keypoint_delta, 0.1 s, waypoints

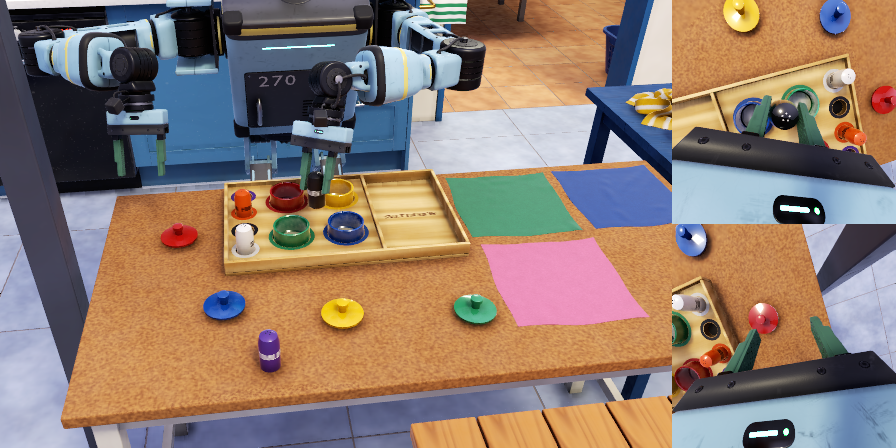R -396 681 1184, 1 93 -38, -100 0 -1, 70. L -40 685 1130, -14 90 -42, -94 0 33, 35. Base. Camera 838, 0 57 82, 100 0 0

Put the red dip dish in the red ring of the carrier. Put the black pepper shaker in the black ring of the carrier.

R483498495496501496496499500 L460500505499500503486500501 B500500500
